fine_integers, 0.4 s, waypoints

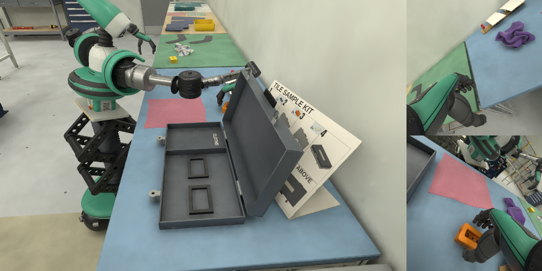R 485 -443 37, 0 0 -100, -49 87 0, 68, tips 15 5 124, 21 89 125, 4 88 125, -12 89 122, -27 91 108. L 451 323 137, 0 0 -100, -89 46 0, 70, tips 15 -4 125, 21 -89 126, 4 -89 125, -12 -90 122, -28 -92 108. Base. Camera -321 -1208 627, 52 62 -58, 77 -64 0
48525,-44254,3664,-7944,30360,-4,6807,1536,533,12399,2101,8851,12518,410,8830,12526,-1228,8900,12155,-2714,9079,10836,45054,32281,13692,-16276,26840,-32,6987,1520,-431,12460,2096,-8925,12551,415,-8910,12520,-1233,-9006,12152,-2791,-9176,10835,0,0,0

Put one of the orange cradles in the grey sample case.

48613,-44178,2526,-7938,30345,-5,4022,1544,2091,12403,2098,7432,12521,412,7487,12529,-1227,7552,12157,-2718,7666,10955,45059,32286,13681,-16276,26843,-32,7009,1535,-396,12458,2091,-8946,12550,413,-8931,12522,-1236,-8986,12152,-2789,-9178,10856,20,8,3
